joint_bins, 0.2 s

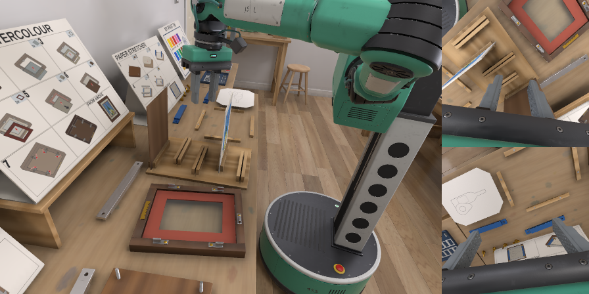R joints 114 14 -91 83 -68 98 -110, 578 9 1109, 0 0 -100, 0 100 0, 110. L joints -14 115 22 107 112 -88 -11, 484 481 1063, 3 5 -100, 59 81 6, 39. Torso joints 544. Base. Camera 253 1063 1316, 24 -81 -54, -94 -33 7

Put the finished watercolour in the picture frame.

128 128 128 128 128 128 128 255 128 126 137 140 134 125 89 91 128 128 128 128
